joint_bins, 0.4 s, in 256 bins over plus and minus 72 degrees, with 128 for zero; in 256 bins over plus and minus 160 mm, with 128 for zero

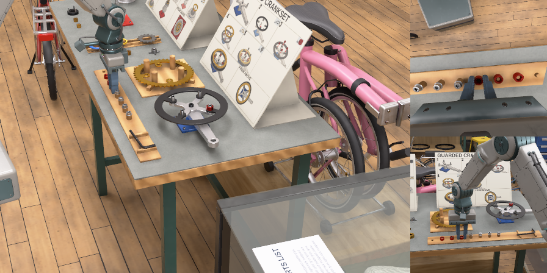R joints -26 38 -5 102 5 40 26, 539 195 19, 0 0 -100, 14 99 0, 18. Torso joints 520. Base. Camera -69 -1473 985, 40 74 -54, 88 -47 1

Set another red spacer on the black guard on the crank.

128 124 128 127 127 132 128 0 128 128 128 128
